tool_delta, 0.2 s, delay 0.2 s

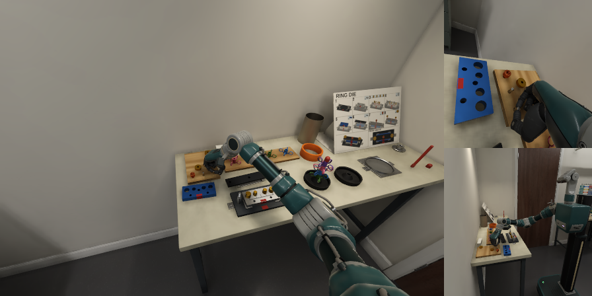R -36 535 507, 0 100 -1, -86 0 51, 0, tips 17 35 107, 19 55 109, 6 43 74, -10 40 66, -21 39 60. Base. Head -11 38. Camera 552, 0 62 79, 100 0 0

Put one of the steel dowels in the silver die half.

R500500495t501503498i501497498m500500496r500500496l501500497 B500500500 E501500
